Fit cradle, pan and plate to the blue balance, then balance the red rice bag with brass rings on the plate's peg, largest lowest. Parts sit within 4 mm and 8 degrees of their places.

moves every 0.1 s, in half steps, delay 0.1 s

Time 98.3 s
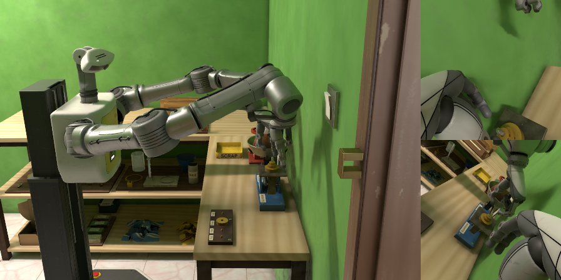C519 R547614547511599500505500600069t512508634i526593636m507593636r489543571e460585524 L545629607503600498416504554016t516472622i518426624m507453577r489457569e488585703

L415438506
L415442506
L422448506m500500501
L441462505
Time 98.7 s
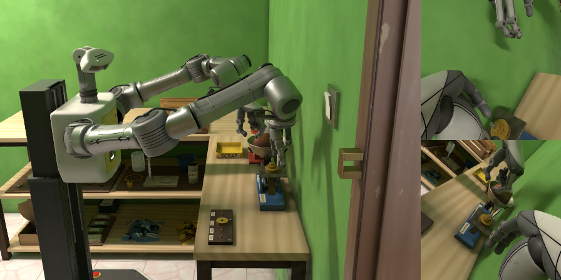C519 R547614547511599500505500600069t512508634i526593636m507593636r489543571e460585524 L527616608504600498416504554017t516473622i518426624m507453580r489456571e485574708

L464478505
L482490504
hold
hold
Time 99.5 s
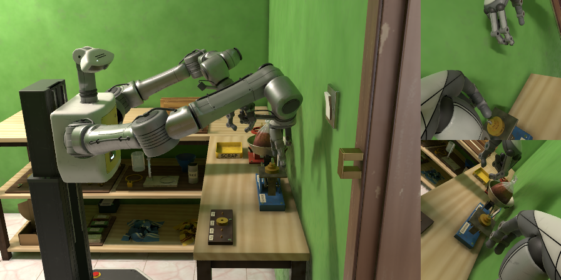C519 R547614547511599500505500600069t512508634i526593636m507593636r489543571e460585524 L522614608503600498416503554017t516473622i518426624m507453580r489456571e484572709

hold
hold
hold
hold
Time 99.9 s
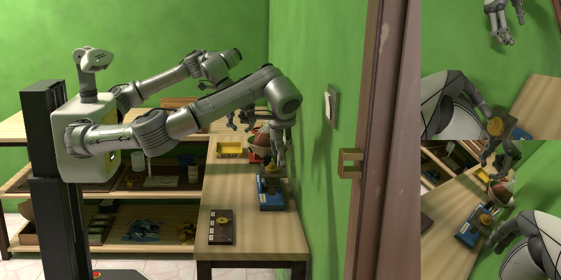C519 R547614547511599500505500600069t512508634i526593636m507593636r489543571e460585524 L523614608503600498416503554017t516473622i518426624m507453580r489456571e484572709

done
